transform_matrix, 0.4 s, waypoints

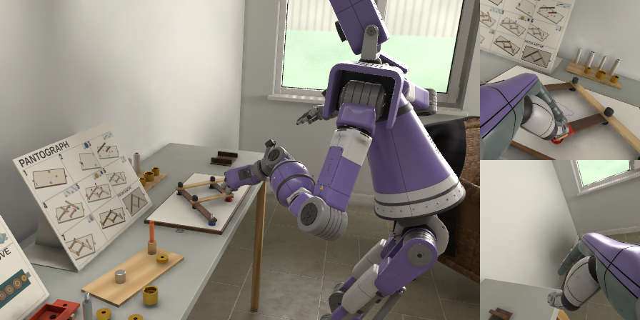R 394 -483 1001, 79 21 -58, 25 -97 0, 19, tips 15 23 124, 15 71 126, 7 44 74, -10 40 66. L 456 85 886, 48 -53 -70, -74 -67 0, 0, tips 14 -38 125, 18 -49 125, 6 -44 72, -10 -41 64. Base. Camera -103 1367 1422, 36 -88 -30, -92 -39 4
right matrix: 0.558 0.250 0.791 0.394 0.141 -0.968 0.207 -0.483 0.818 -0.004 -0.576 1.001; gripper: 0.019; thumb: 0.015 0.023 0.124; index: 0.015 0.071 0.126; middle: 0.007 0.044 0.074; ring: -0.010 0.040 0.066
left matrix: 0.471 -0.739 0.482 0.456 -0.519 -0.674 -0.526 0.085 0.713 -0.002 -0.701 0.886; gripper: 0.000; thumb: 0.014 -0.038 0.125; index: 0.018 -0.049 0.125; middle: 0.006 -0.044 0.072; ring: -0.010 -0.041 0.064
base: 0.000 0.000 0.000

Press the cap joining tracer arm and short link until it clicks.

right matrix: 0.559 0.250 0.790 0.395 0.141 -0.968 0.206 -0.483 0.817 -0.004 -0.577 1.001; index: 0.015 0.071 0.125; middle: 0.007 0.043 0.073
left matrix: 0.480 -0.739 0.472 0.455 -0.522 -0.673 -0.523 0.084 0.705 0.004 -0.709 0.868; thumb: 0.015 -0.045 0.123; index: 0.018 -0.047 0.124; middle: 0.006 -0.044 0.074; ring: -0.010 -0.041 0.065
